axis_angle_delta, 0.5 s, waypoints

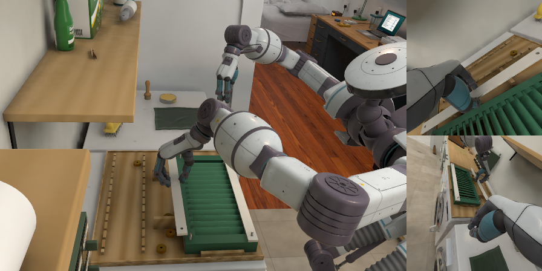R 553 -400 191, 0 -1 -100, 57 82 -1, 0, tips 21 51 153, 34 64 155, 9 63 154. L 780 32 104, -4 1 -100, -100 1 4, 22, tips 22 -37 153, 30 -79 154, 6 -79 155. Base. Camera 873 1059 825, -14 -87 -48, -99 12 7

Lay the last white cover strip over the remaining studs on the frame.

right position: 0.0 0.0 0.0; gripper: 0.0; thumb: 0.0 0.2 0.0; index: -0.1 -0.2 -0.1; middle: 0.1 0.0 0.0
left position: -3.3 -0.2 -1.2; gripper: 0.7; thumb: 0.2 -2.3 -0.7; index: 0.0 1.5 -0.5; middle: 0.0 0.9 -0.4
base: 0.0 0.0 0.0
